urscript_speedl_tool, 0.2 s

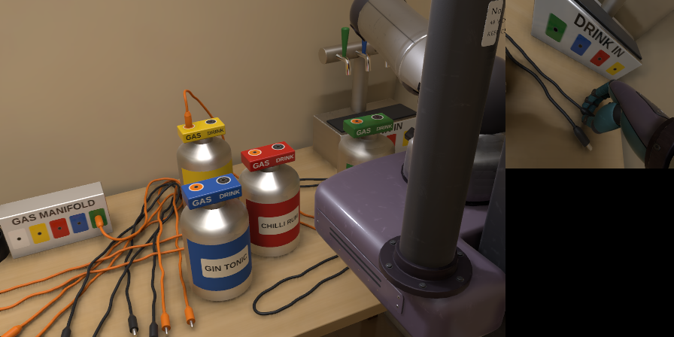R 412 669 1091, 2 100 0, -14 0 99, 9, tips 14 34 124, 25 58 126, 7 58 125, -10 40 60, -21 40 54. Base. Camera 1464, -2 50 87, 100 5 0

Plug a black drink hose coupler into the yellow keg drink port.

speedl(in_tool([0.011, 0.000, -0.131, 0.00, 0.00, 0.00]), a=5)
rq_move(255)
set_thumb([0.000, 0.000, 0.000])
set_index([0.000, 0.000, 0.000])
set_middle([-0.002, -0.004, -0.005])
set_ring([0.000, 0.002, -0.008])
set_little([-0.001, 0.004, -0.005])
set_base([0.000, 0.000, 0.00])
